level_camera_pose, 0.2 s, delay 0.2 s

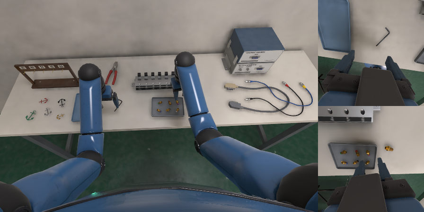R 107 711 474, 3 100 -5, 97 -2 24, 39. L -252 704 417, 0 100 0, 100 0 5, 94. Camera 791, 0 86 50, 100 0 0
R527678368503600495597498524039 L437676354500600500600500505094

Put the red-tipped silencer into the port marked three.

R515683367506599485594500535030
